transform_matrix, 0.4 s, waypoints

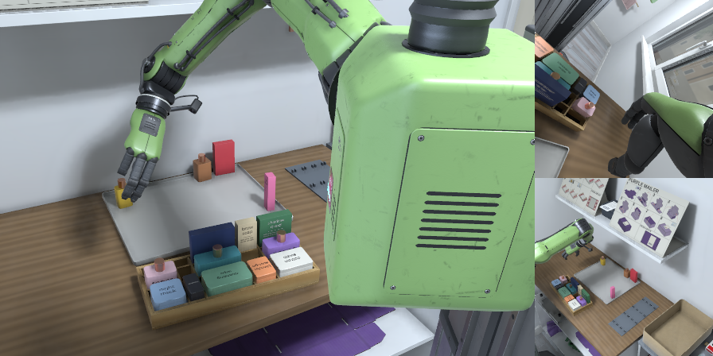R 459 -393 199, 43 9 -90, -22 98 0, 61, tips 15 9 124, 21 86 125, 4 86 126, -10 40 66. Base. Camera 185 409 662, 2 -88 -48, -100 -4 2
matrix: -0.876 -0.215 0.432 0.459 -0.195 0.977 0.091 -0.393 -0.441 -0.004 -0.897 0.199; gripper: 0.061; thumb: 0.015 0.009 0.124; index: 0.021 0.086 0.125; middle: 0.004 0.086 0.126; ring: -0.010 0.040 0.066
base: 0.000 0.000 0.000

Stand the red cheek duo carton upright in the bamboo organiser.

matrix: -0.895 -0.044 0.444 0.465 -0.019 0.998 0.060 -0.415 -0.446 0.045 -0.894 0.205; gripper: 0.066; thumb: 0.015 0.006 0.124; index: 0.024 0.087 0.125; middle: 0.006 0.088 0.125; ring: -0.010 0.041 0.066
